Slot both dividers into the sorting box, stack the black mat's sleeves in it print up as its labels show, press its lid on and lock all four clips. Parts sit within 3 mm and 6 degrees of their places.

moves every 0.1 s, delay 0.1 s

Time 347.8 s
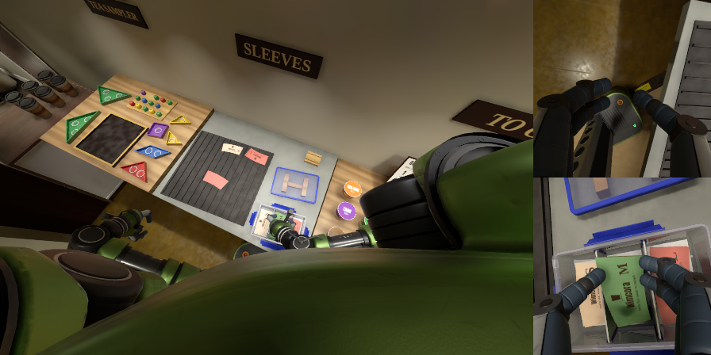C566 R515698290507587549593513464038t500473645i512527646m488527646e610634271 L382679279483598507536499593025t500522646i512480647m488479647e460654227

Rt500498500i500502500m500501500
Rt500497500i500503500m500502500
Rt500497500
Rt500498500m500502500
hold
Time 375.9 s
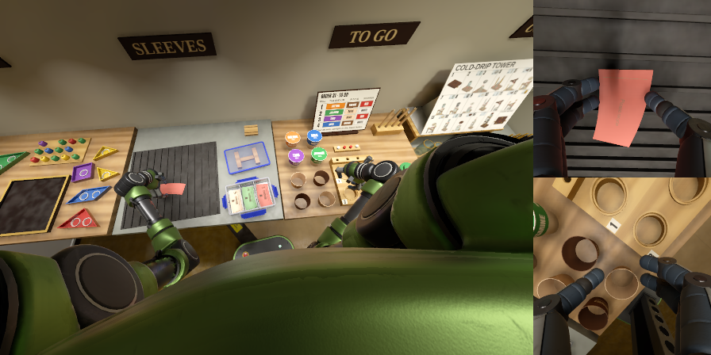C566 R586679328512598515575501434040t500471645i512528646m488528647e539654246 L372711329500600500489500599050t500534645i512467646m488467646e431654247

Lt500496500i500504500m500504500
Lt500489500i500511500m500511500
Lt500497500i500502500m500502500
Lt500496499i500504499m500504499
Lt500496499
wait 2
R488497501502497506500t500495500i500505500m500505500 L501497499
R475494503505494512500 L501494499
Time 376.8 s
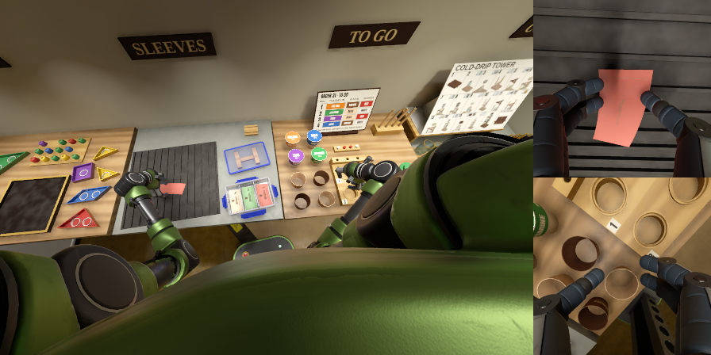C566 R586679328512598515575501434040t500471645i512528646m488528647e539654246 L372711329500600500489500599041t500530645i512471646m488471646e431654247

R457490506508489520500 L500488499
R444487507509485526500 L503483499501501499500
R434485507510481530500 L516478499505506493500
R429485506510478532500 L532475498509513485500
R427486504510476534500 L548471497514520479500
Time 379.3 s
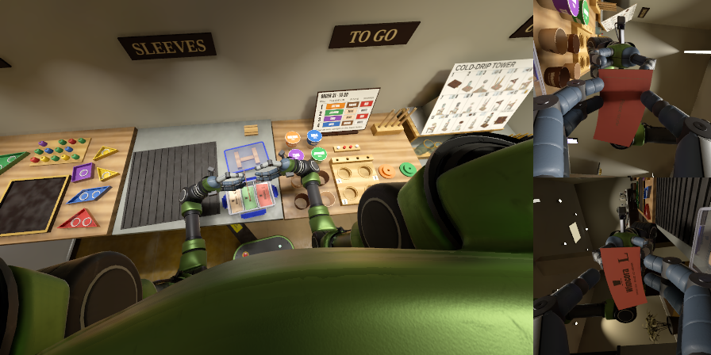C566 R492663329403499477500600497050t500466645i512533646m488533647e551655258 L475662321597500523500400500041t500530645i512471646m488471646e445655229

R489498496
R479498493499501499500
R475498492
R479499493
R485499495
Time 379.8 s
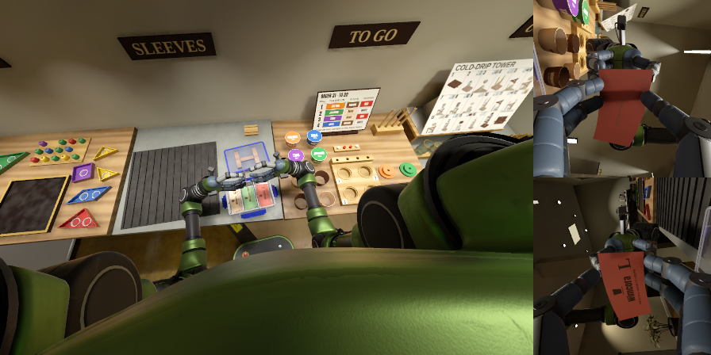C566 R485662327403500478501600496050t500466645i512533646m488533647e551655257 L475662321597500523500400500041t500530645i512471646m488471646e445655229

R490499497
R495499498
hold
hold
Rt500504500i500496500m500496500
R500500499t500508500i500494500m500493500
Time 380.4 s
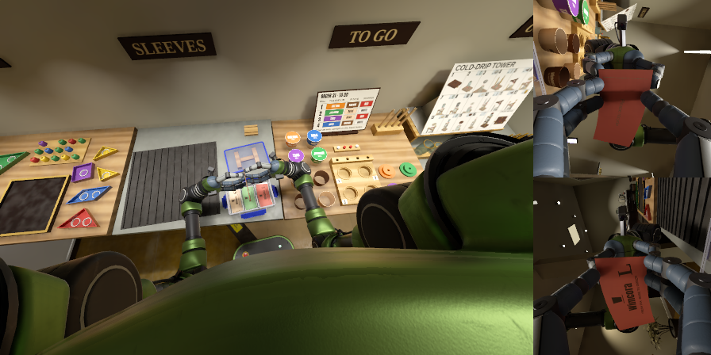C566 R482662326402500478501600496050t500466645i512532646m488533647e552655256 L475662321597500523500400500041t500530645i512471646m488471646e445655229

Rt500503500i500497500m500497500
Rt500506499i500495499m500493499
Rt500508498i500493499m500492498
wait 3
R500499499
Lt500498499i500501500m500501500
Lt500501500i500498501m500498501
Lt500504500i500495500m500495500
hold
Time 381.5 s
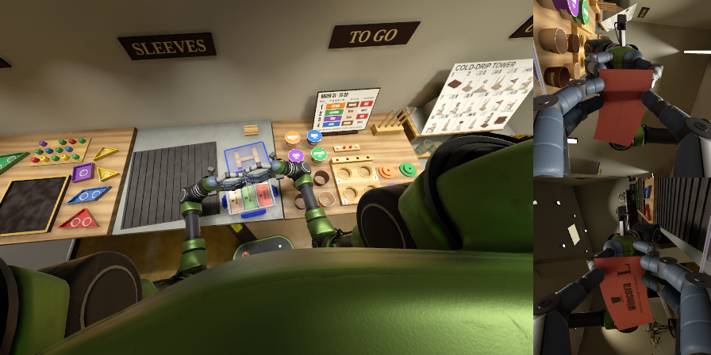C566 R482662326402500478501600496041t500471645i512529647m488529647e552655256 L475662321597500523500400500041t500531645i512472646m488472646e445655229

Li500496500m500496500
Lm500499500
L497499498
R501500499 L492499497
R504500500 L484500495
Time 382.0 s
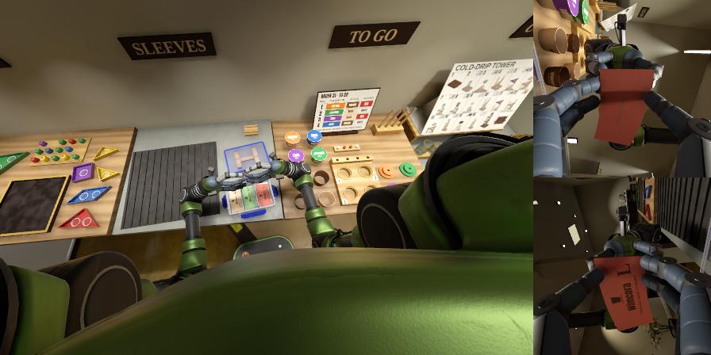C566 R482662326402500478501600496041t500471645i512529647m488529647e552655256 L475662321597500523500400500049t500534645i512467646m488467646e445655229

R509499501501501498500 L477500493500499502500t500496500i500504500m500504500
R518496503507505488500 L467498488499496511500t500493500i500507500m500507500
R524495503514511475500 L457497483497492522500t500496500i500502500m500502500
R523500501518516461500 L446498477492486532500t500498500i500502500m500502500
R517509498519519451500 L437501474487481537500t500495500i500504500m500505500
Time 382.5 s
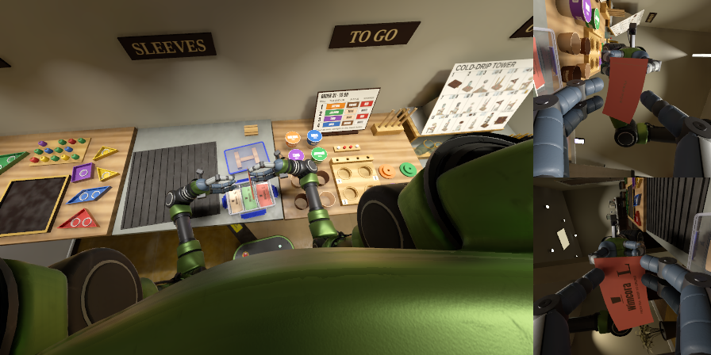C566 R487662327402514484514599503041t500471645i512529647m488529647e552655252 L463662317596511527511401502040t500529645i512471646m488472646e447655227

R512521499519521445500 L431504474483476537500m500505500
R509532502519521444500 L429507475480473535500t500496500i500504500m500504500
R509539502521519448500 L430510474479471531500i500501500m500501500
R509539501524514453500 L431513473478471529500t500496499i500503500m500503500
R508531498524508462500 L433514470478472527500t500499500i500501500m500501500
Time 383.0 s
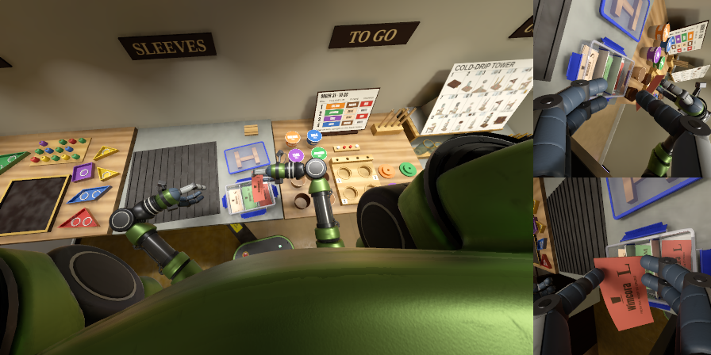C566 R494676329450582527586549512041t500471645i512529647m488529647e559651233 L430667306556569546554428542031t500524645i512475646m488476646e459654224

R505521497522503472500 L435515467478473525500t500496499i500503499m500503499
R503510497514501484500 L436516465478475524500t500501500i500501500m500500501
R501504498507500493500 L437518464478476523500t500502501m500500501
L439518464478479523500i500500501
L443517464479482522500
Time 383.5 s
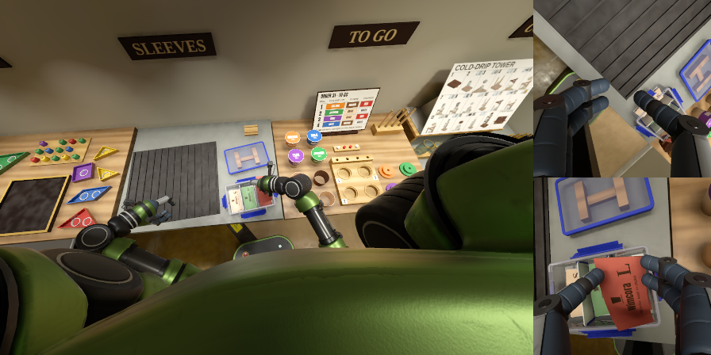C566 R496683329479584550598515516041t500471645i512529647m488529647e568649231 L399675291509595531548469582028t500523645i512477646m488477647e461654227

L453513469481486519500
L465509475485490515500
L480505486491495510500
L491502494496498505500
hold
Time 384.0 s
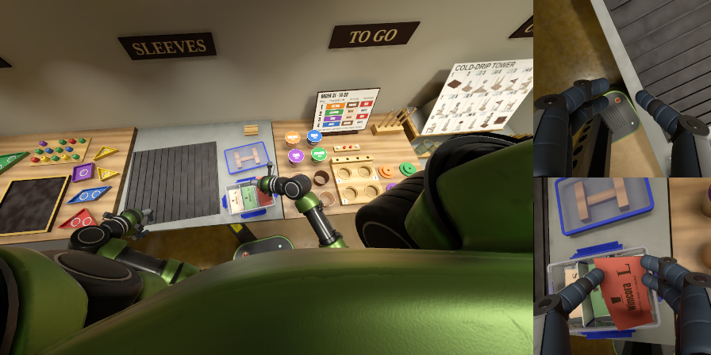C566 R496683329479584550598515516041t500471645i512529647m488529647e568649230 L382679279483598508537499593029t500524646i512477647m488478647e460654227

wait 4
L500500500
hold
hold
L501500500
hold
hold
R501507499501501500500
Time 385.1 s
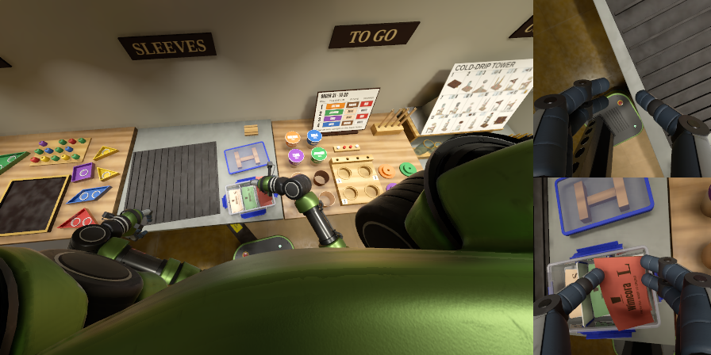C566 R496683329479584550598515516041t500471645i512529647m488529647e568649230 L382680279483598507537500593029t500524646i512478647m488478647e460654227

R502514499502501500500
R502523499
R501528500
R500529500
R500526500
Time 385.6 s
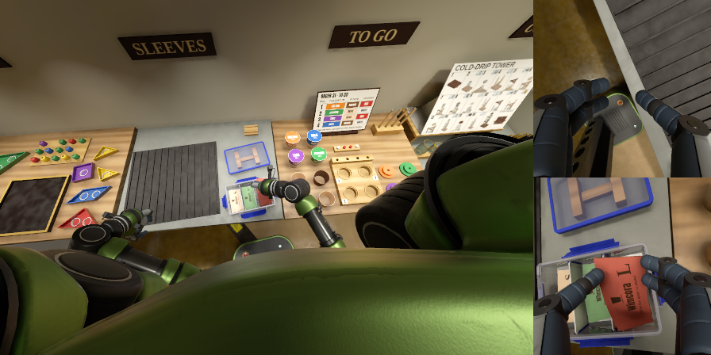C566 R496691329479583551598515515041t500471645i512529647m488529647e569648229 L382680279483598507537500593029t500524646i512478647m488478647e460654227

R500519500
R500513499
R501507499t500505499i500495499m500494499
Rt500500499i500500499m500499500
Rt500496500i500503500m500502500
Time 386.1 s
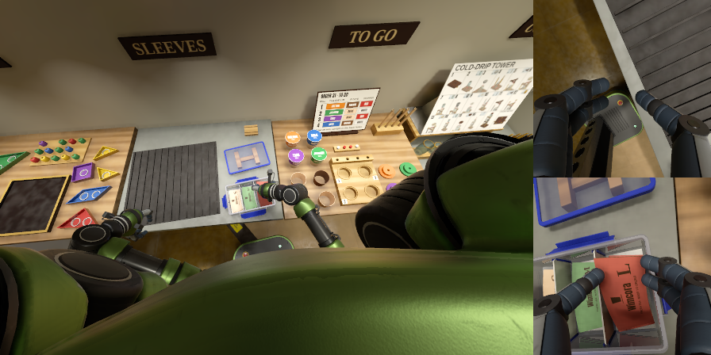C566 R496698329479583551598515515041t500471645i512529647m488529647e569648229 L382680279483598507537500593029t500524646i512478647m488478647e460654227

Ri500504500m500503500
hold
hold
hold
R500494500 L506500509501504499500t500503500i500496500m500496500
R500487500 L512501521501509497500t500512500i500488500m500488500
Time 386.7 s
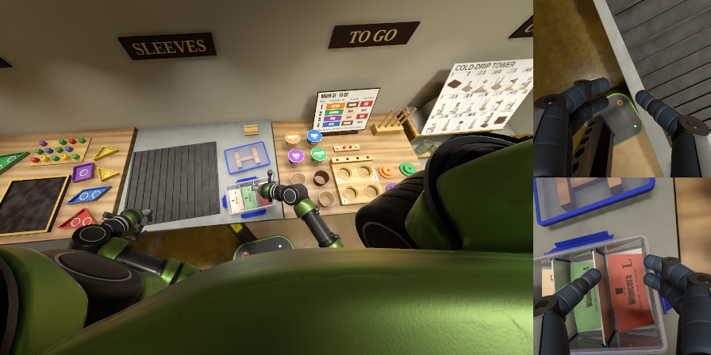C566 R497699329479583551598515515048t500467645i512532646m488532647e569648229 L382680279483598507537500593029t500524646i512478647m488478647e460654227

R500477500 L521501536502516495500t500519500i500480500m500480500
R500473503t500495500i500504500m500504500 L528501546503521493500
R497477519495499501500t500489500i500511500m500511500 L535502553504525492500m500490499
R496485539489498503500 L540503556504526491500t500504499
R497491560484496504500 L543504558504526491500
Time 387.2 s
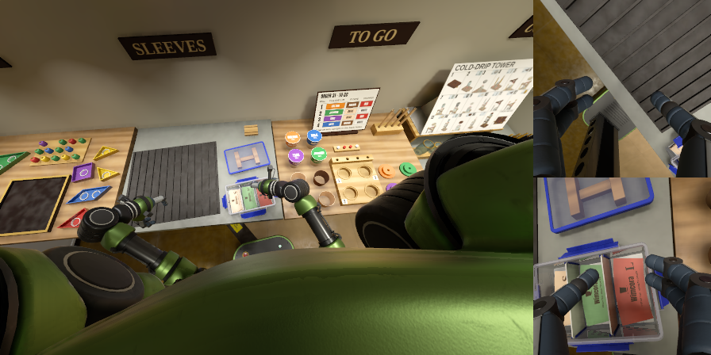C566 R496690331479584550598515515056t500463645i512536647m488536647e567649231 L391680295492599513557494582067t500542646i512458647m488458647e453655228

R500495574482493505500t500497500 L543504559504524491500t500501500
R502500581481490504500 L544505559504523491500
R504505581480488504500 L544506557504521491500
R505510574480487503500 L544506554503519492500
R505513565479487503500 L542506551503516492500
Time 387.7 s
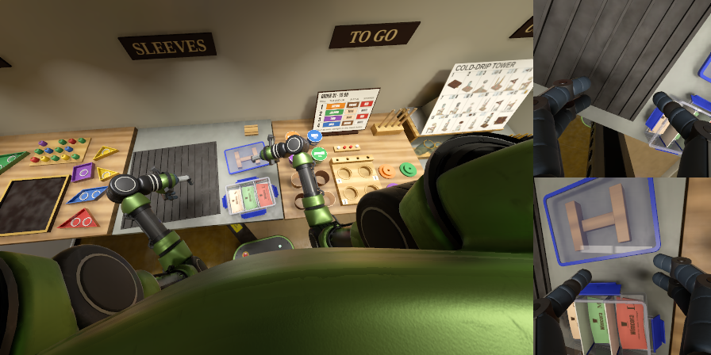C566 R495690361469593522594526521070t500456645i512543646m488542647e549655269 L411683321511598517581481555070t500544646i512457647m488457646e442655236

R505512550481489503500 L541507551503515492500
R504509536483492502500 L542509553503513492500
R503505520489495501500 L543512555502512493500
R501501508494498501500 L544513555501510493500
L542515554500508493500
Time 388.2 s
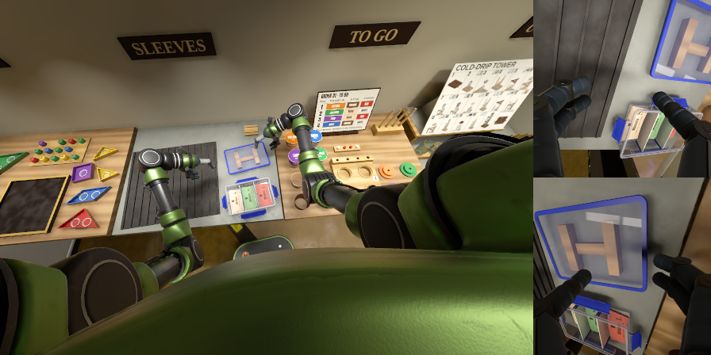C566 R497695382464593490589537526070t500456645i512543646m488543647e545642307 L432688347527595515589469533070t500544646i512457647m488457646e435652255

R500499498500500500500 L540515551499506494500
L535514543499505495500
L528512534499503497500
L518508521
L509503510500500499500
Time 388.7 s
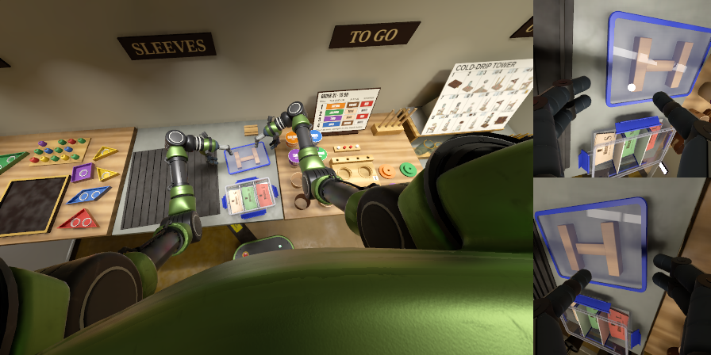C566 R497694382464593489589537526070t500456645i512543646m488543647e544642307 L447694366535593511589463526070t500544646i512457647m488457646e434647271

hold
R500499498 L500499499
hold
hold
hold
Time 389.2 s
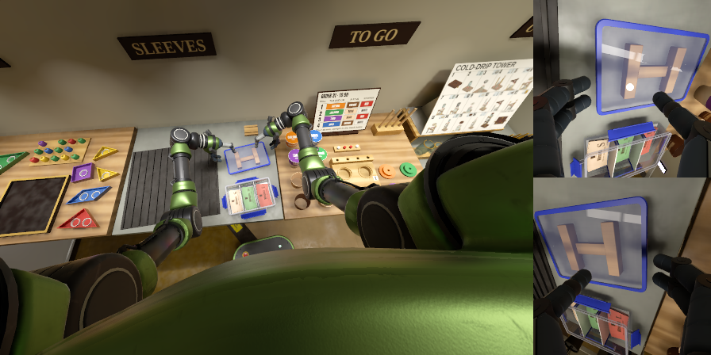C566 R497694382464593489589537526070t500456645i512543646m488543647e545642307 L449695368536593510589463526070t500544646i512457647m488457646e434646274

hold
hold
L499499498
hold
hold
hold
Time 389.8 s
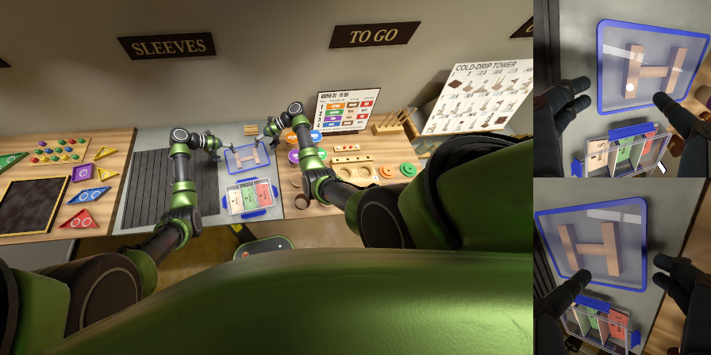C566 R497695382464593489589537526070t500456645i512543646m488543647e544642307 L448695368536593510589463526070t500544646i512457647m488457646e434646273

R498511498 L502511500
R496523498 L504522501
R494531497 L506531501
R494530498 L506530501
R494521497 L507522501
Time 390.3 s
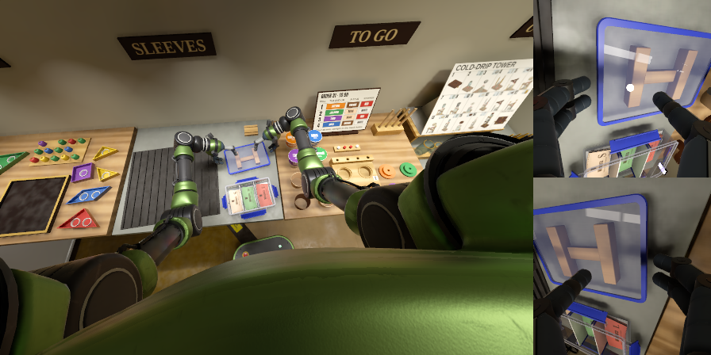C566 R495703382464593489589537526070t500456645i512543646m488543647e544641308 L450702369536593510589462526070t500544646i512457647m488457646e434645275

R493512497 L507512501
R493504497 L508504500
R493500497 L507500500
R495499497 L505499500
R497498498 L503498500
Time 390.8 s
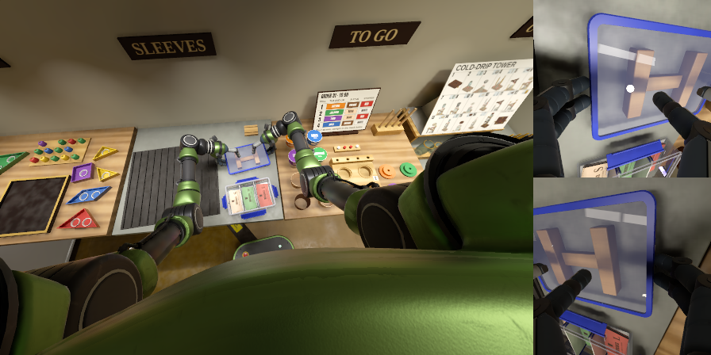C566 R492707381464593489589537526071t500456645i512544646m488544647e543641309 L453707370536593510589463526071t500544646i512456647m488456646e435645276

R498495498 L502495499i500502500
R499490498i500497500m500497500 L501490499i500503500m500503501
R499483498 L501483499
R499479498i500496500m500496500 L501479499i500504500m500504500
R499483498 L501483499i500505500m500505500
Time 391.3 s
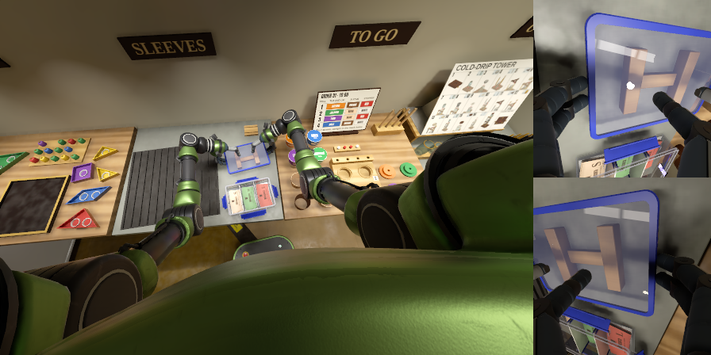C566 R492704381464593490589537526072t500456645i512545646m488545647e543641307 L453703370536593510589463526073t500544646i512454647m488454647e435645275

Ri500495500m500495500
Li500505500m500505500
Ri500494500m500494500 Li500506500m500506500
hold
R500497498i500494500m500494500 L502496498
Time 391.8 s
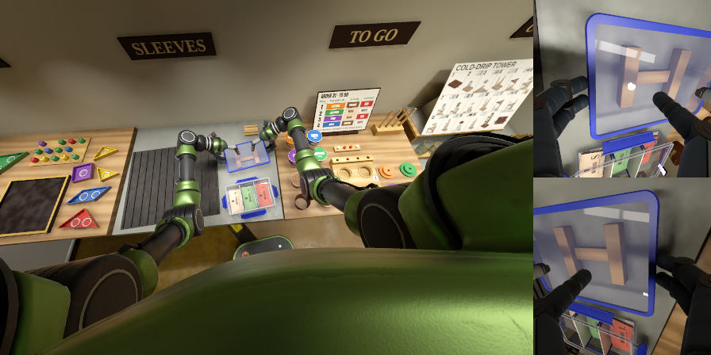C566 R492701381464593490589537526072t500456645i512545646m488545647e543642307 L453701370536593510589463526072t500544646i512455647m488455647e435645275

R500487493i500493500m500493500 L502487493i500507500m500507500
R501477485 L503477486
R502474470500501500500m500493500 L505474473500501499500i500507499m500507499
R504478457499501500500 L507477460500502499500
R505485447i500493500m500493500 L508484451
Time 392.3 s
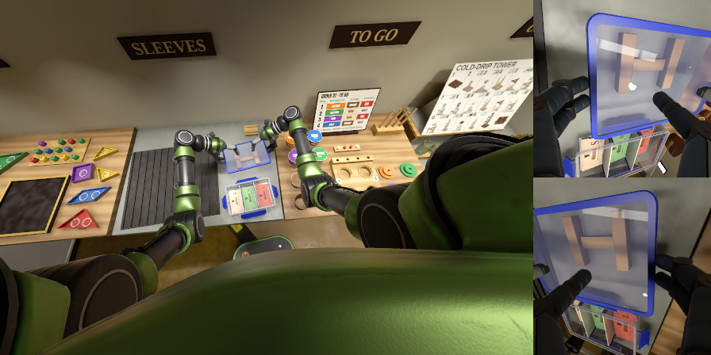C566 R493694375465593490590537525071t500456645i512544647m488544647e544645301 L454694364536593510589463526070t500544646i512457646m488457647e436647270

R505490444499501501500 L508490447500502499500
R505495442499501501500 L508495446499502499500i500506500
R505498443499502501500 L508497446499502499500
R505499443m500492499 L509498447499502499500
R505499443498501501500 L509499446m500507500
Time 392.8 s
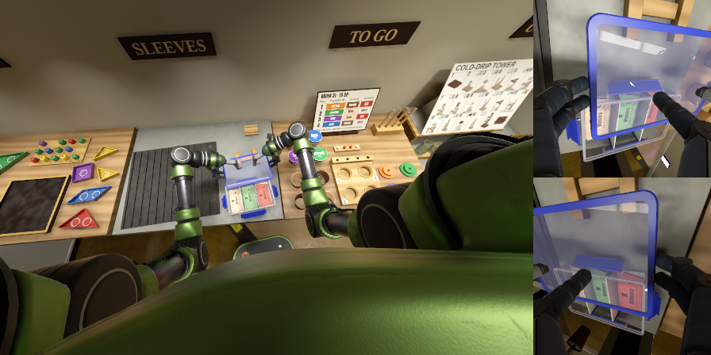C566 R496691349465593490590537523071t500456645i512544647m488544647e548654274 L457690339536593509590463524071t500544646i512456646m488456646e441655246

R505500443498501501500i500492500 L509500446499502499500i500507500
R505502444m500492500 L508502447
R504505450499501501500 L508504453499502499500
R503507459 L507506462i500508500
R501505474 L505505476
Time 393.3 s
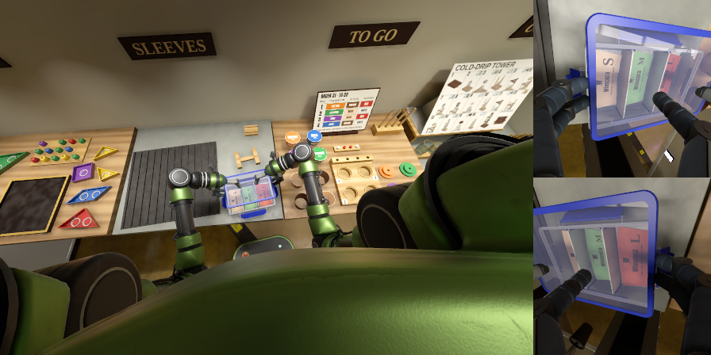C566 R499692329464593490590537521071t500456645i512544647m488544646e552655256 L459691320536593507590463522071t500544646i512456646m488456646e445655230

Rm500491500 Lm500508501
R499501496i500491500
Li500509500m500509500
hold
R498499498m500491500
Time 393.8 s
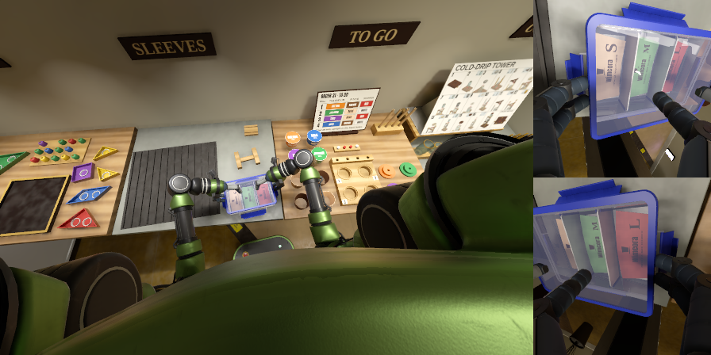C566 R500693325464593489590537521071t500456645i512544647m488543647e553655250 L460693315536593507590463522071t500544646i512456646m488456647e446655224

R498499497500501500500i500491500 L502500498i500509500m500509500
R496498495503500499500 L501501496503500498500
R495498493506500499500 L499503495506500497500
R495501493506500499500 L499506495507500497500i500510500m500510500
R497506494504500499500 L500509495505500498500m500510499
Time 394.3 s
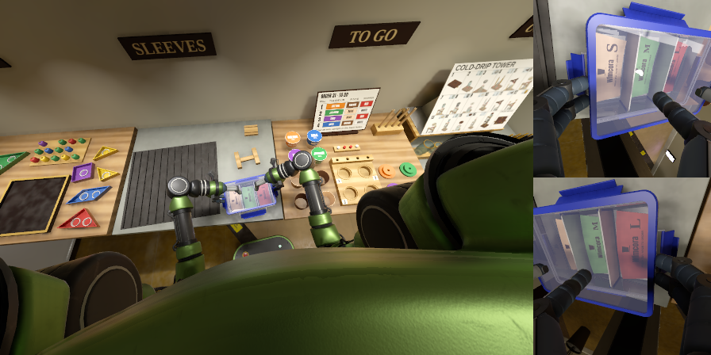C566 R499693323466594494591535522071t500456645i512544647m488543647e554655248 L459693314538592510590461520071t500544646i512456647m488456647e447655223

R497509497 L502511497
R498510498 L502511499
R498508499 L503508500
R499506499i500490499m500490499 L503505500
R500503499 L505503500
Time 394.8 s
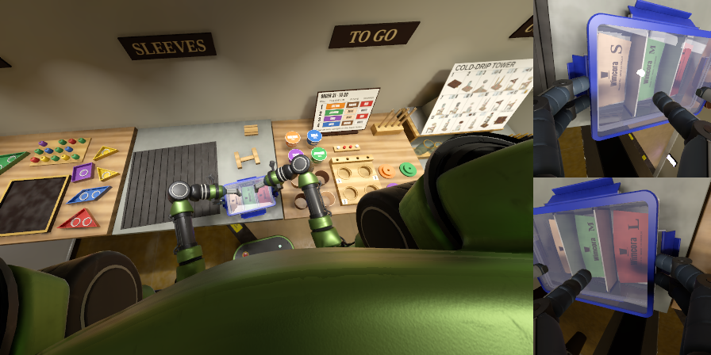C566 R499696323467594496592533523071t500456645i512544647m488543647e555654246 L459698314538592513590460520070t500544646i512457647m488457646e448654221

R502501499 L506501500
R502500499500500502500 L507500500
R502501499500500503500 L506500500501500500500
R501503498500500504500m500491500 L505500500500500501500
R500505499499500504500 L505500500500500502500
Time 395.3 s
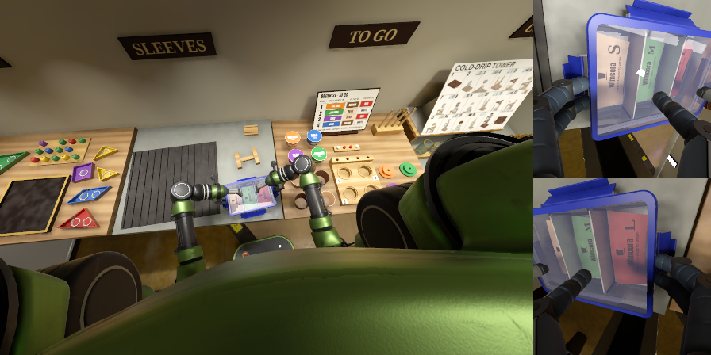C566 R500697323466594496591534523070t500456645i512543646m488543646e554654246 L460698314537592513590461520070t500544646i512457647m488457646e448654221

R499504501 L504499502
R497502504 L503499504
R497500504i500491500 L502500505i500510499
R497501503499500501500 L501501504499501499500
R497502502497500500500 L502502504497501499500
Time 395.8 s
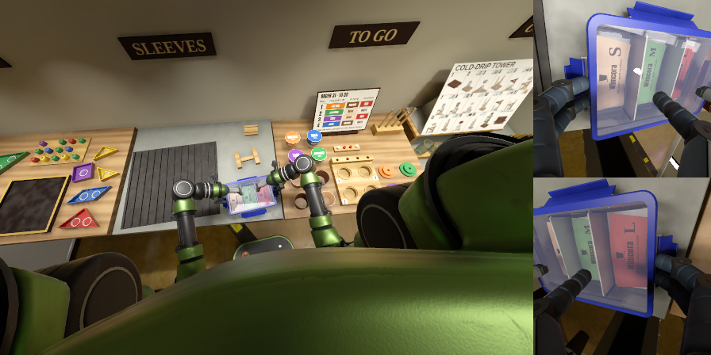C566 R500698325464593495591536522070t500456645i512543647m488543647e554655247 L460699316535593513591463520070t500544646i512457647m488457646e447655221

R497504502495500500500 L502503503495500498500
R497504502495499500500 L502505503495500498500m500509500
R498505501495499500500 L502505502495500498500
R500503500 L500502501497500498500
R503500500498500500500t500501500i500495500m500495500 L497500499t500497500i500505500m500505500
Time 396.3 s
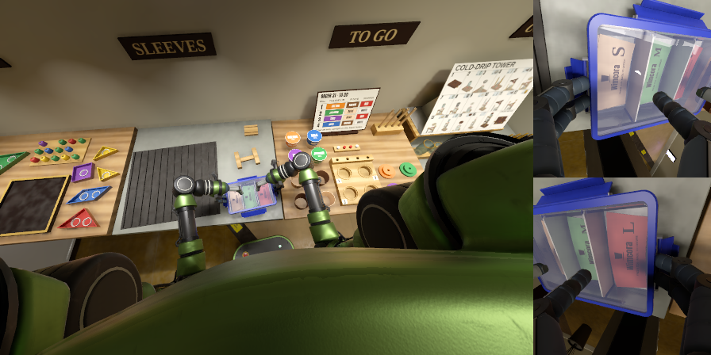C566 R500700326465593489591536520070t500456645i512543647m488543647e553655251 L460700317536593506590463522070t500544646i512457646m488457646e446655226

R508496501t500506500 L492496497500500499500t500495500i500505500m500505500
R512492504500500498500t500512499i500493499m500493499 L487493498500500502500t500489499i500508500m500508500
R512493512504500490500t500501500i500500499m500500499 L484493505499501511500t500500499i500499500m500499500
R509496519507499481500i500502500m500502500 L484495513497501521500t500503500m500497500
R505498522508499477500 L486497517497500525500
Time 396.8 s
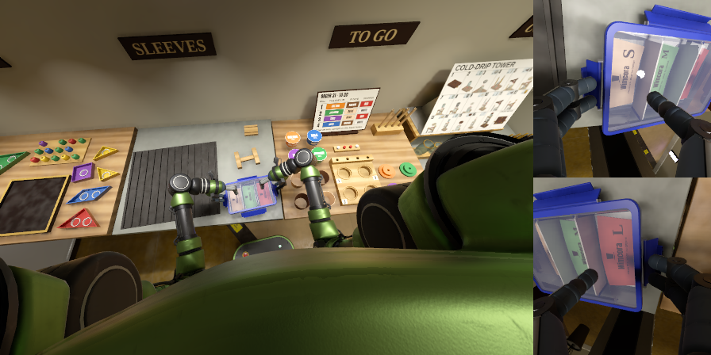C566 R504699329472595491593530521059t500462645i512538646m488538646e552655253 L455699318530595504593470522059t500538645i512462646m488462647e446655228

R503499520507500479500 L489499516498500522500
R502503512505500487500 L493503510499500514500
R501507504503500494500 L497507504
R501509500 L499509500
R500509499 L500509499
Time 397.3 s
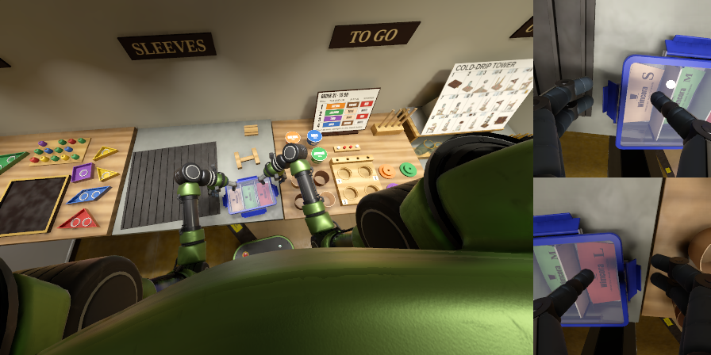C566 R506700335494600498597506523064t500459645i512540646m488540646e551655258 L451700322506600501597494523065t500541645i512460646m488460647e444655233

R500508499 L500508499
R500507499 L500507499
Rt500499501
hold
Rt500498501 L500506499499500502500t500501501
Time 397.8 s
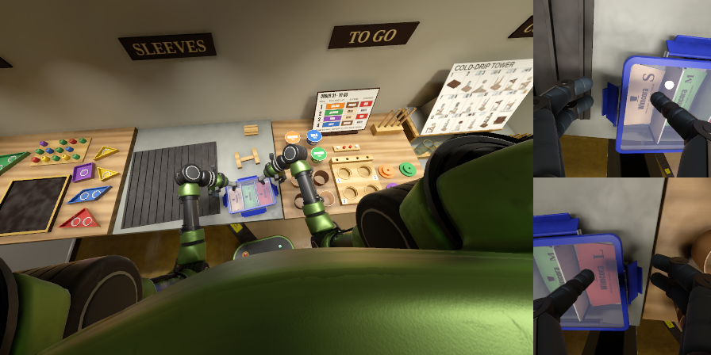C566 R505702336493600499597507523063t500459645i512540646m488540646e551656259 L450702324507600502597492522064t500541645i512460646m488460647e444656234

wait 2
R500503499 L500504499
R500500499t500497501 L500500499
R500497499 L500497499
R500494498500500499500t500494501i500504500m500504500 L501494498499500501500t500505501i500496500m500496500
R500497490499500505500t500484500i500513500m500512500 L504497491501500495500t500515500i500488500m500487500
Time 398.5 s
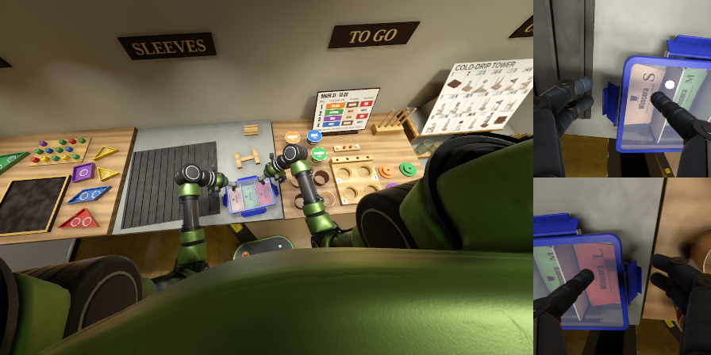C566 R506701336493600498597507523065t500458646i512540646m488540646e551655259 L450701323507600502597493523065t500542646i512460646m488460647e444655233

R501502482497500512500t500487500i500513500m500513500 L507502484503500488500i500487500m500487500
R501507475496500517500t500493499m500510500 L509507478504500483500t500508499
R501508475496500518500t500498500i500505500 L510509478504500482500i500495500m500496500
R499512483496501517500m500503500 L508512485504500483500t500501500m500498500
R498515492497501515500t500501500i500501500m500501500 L505515494504500485500t500499500i500499500m500499500
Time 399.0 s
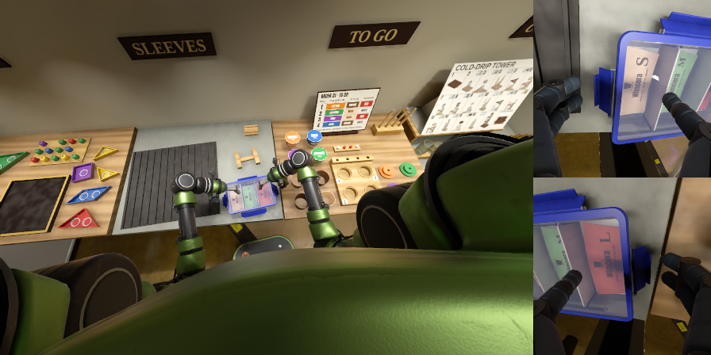C566 R505702329477597494594524522092t500444646i512553647m488553647e553655251 L454702317524597505595476522092t500555645i512446647m488447647e446655227

R498515499497500513500t500501500 L503515499503500487500t500499500i500501500
R498512500498500510500t500503500i500497500m500497500 L503512501502500490500t500497500i500503500m500502500
R497508499499500507500t500505500i500495500m500495500 L503508500502500493500t500494500i500504500m500504500
R497505498t500514500i500489500m500489500 L503505499501500496500t500486500i500510500m500510500
R497503498500500500500t500526498i500481499m500481499 L503503499500500500500t500476499i500518500m500518500
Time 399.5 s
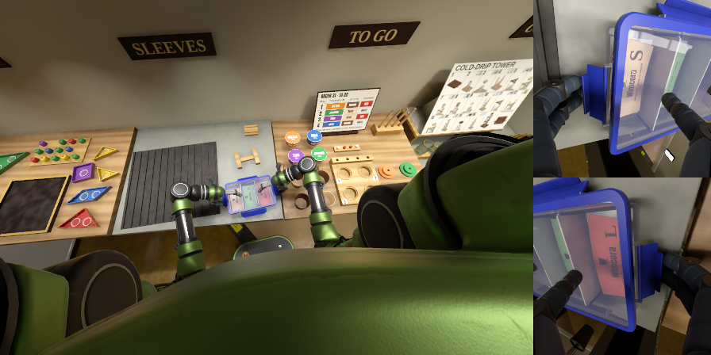C566 R504707327458590490588543520089t500446645i512552647m488552647e552655250 L456707316542590510588457520089t500554645i512448647m488447647e447655226

R498501499500500497500t500530497i500479499m500479499 L502501500499500503500t500473498i500519499m500519499
R499500499501500495500t500501501i500503500m500503500 L501500500498500506500t500500501i500497500m500497500
R500499499501500493500m500504500 L500499499498500507500i500496500m500496500
R500498499502500491500t500500501i500503500 L500499499498500509500
R500498499502500490500t500502501i500500499m500500499 L500498499498500510500t500498501
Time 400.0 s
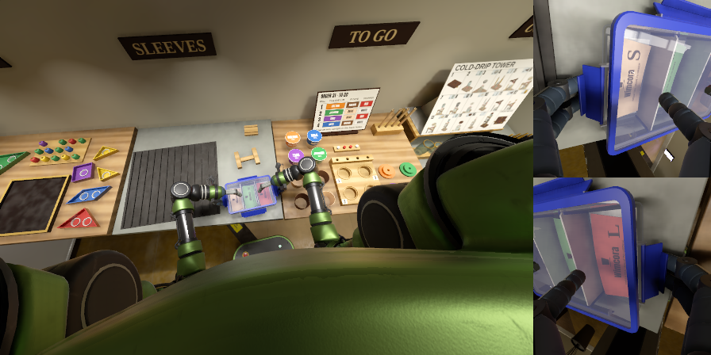C566 R503707327459591491588542520084t500448645i512550647m488550647e552655250 L456707316541591510589458520084t500552645i512451647m488451647e446655226

R500498499502500488500t500506500i500495500m500496500 L500498499497500511500i500501500m500501500
R500497499502500488500t500512500i500490500m500491500 L500497499497500512500t500496501i500503500m500503500
R499497499503500487500t500522499i500483500m500483500 L501497499497500512500t500491500i500505500m500505500
R499497499503500487500t500525498i500481500m500481500 L502497499497500513500t500481499i500513500m500513500
R498498498503500487500t500534495i500475498m500475498 L503498500497500512500t500470497i500521499m500521499
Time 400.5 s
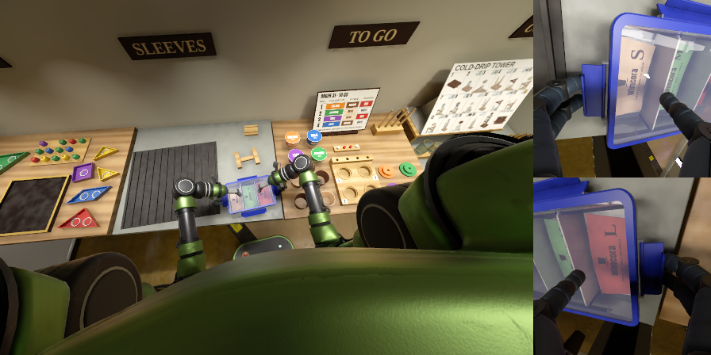C566 R504705327472596494593528522083t500449645i512550646m488549646e553655250 L456705316528596507593471521085t500552645i512450647m488450647e446655225

R499499499502500488500t500533494i500481497m500482497 L503498500497500512500t500467495i500523498m500523498
R499501499502500489500t500500501i500508500m500508500 L502500500497500511500t500468494i500518497m500518497
R498502499502500490500t500497502i500508500m500508500 L502501500497500510500t500499501i500494500m500494500
R497502499502500491500t500495503 L502502500498500508500t500505502i500493500m500493500
R495503498501500493500t500494502i500502500m500502500 L503503500498500507500t500507503i500493500m500493500
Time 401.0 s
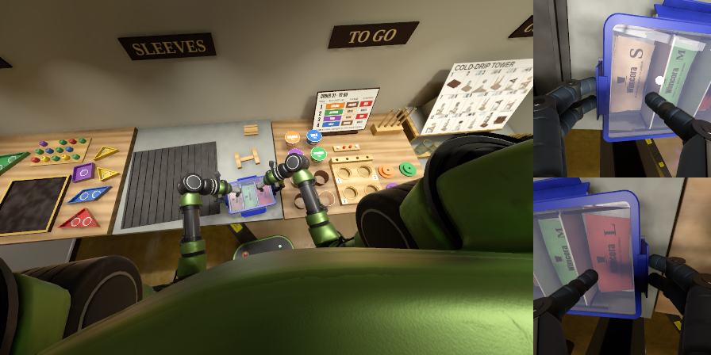C566 R503703327485599497596515523057t500464644i512538646m488538646e553655251 L457703316515599504596485522052t500535643i512465646m488465647e445655226

R495506498500500497500t500492502i500499500m500499500 L505506500499499503500t500508503i500497500m500497500
R494508498499500500500t500490502 L506508501500499500500t500509503i500500501m500500501
R493509498t500488502 L507509501t500512503i500502500m500502500
R492509497t500486502i500498500 L508509501t500515503
R491508497t500484502m500497500 L509509502t500518503
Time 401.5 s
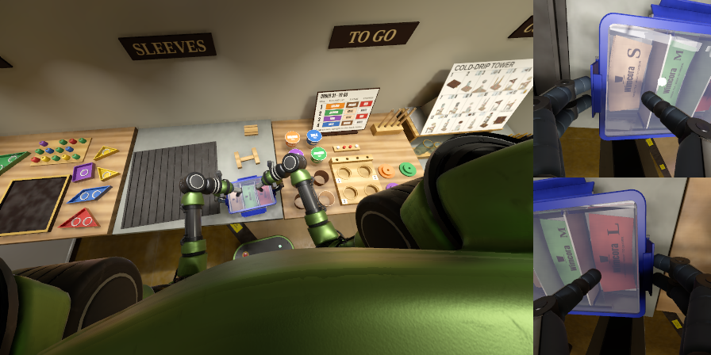C566 R501702327487599497596514523057t500467644i512541646m488541646e554655252 L458702317513599504597486522055t500531644i512459647m488459647e444655226

R491508497t500483502i500495500 L509509502t500519502i500504500m500504500
R492508498t500483502i500492501m500493501 L509509501t500520502i500506500m500506500
R493508498t500485502i500490501m500490501 L507509501t500519501i500509500m500509500
Rt500487501i500487500m500487500 Lt500516500i500511500m500511500
Ri500485500m500485500 Li500513500m500513500
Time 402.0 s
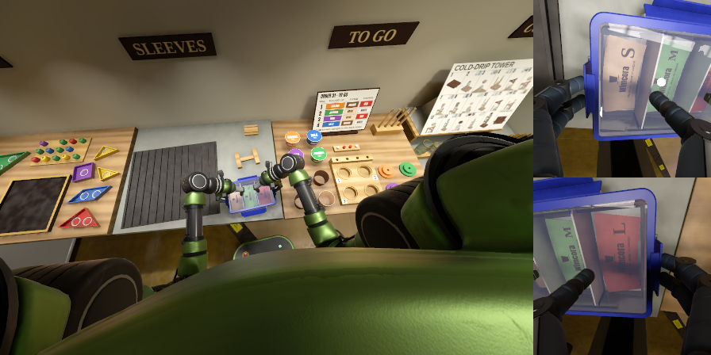C566 R499702327487599497597513522072t500459646i512548647m488548647e554655252 L460702318513599504596486522072t500542647i512453646m488453647e444655226

Ri500483499m500483499 L505508501499501501500t500508499i500515499m500515499
Rt500492500i500482499m500482499 Lt500505500i500516499m500516499
Rt500493500i500480499m500481499 Lt500503500i500517499m500518499
Rt500495500i500481499m500481499 L504507500499500501500t500501500i500517499m500517499
Rt500497500i500480499m500480499 Lt500499501i500518499m500519499
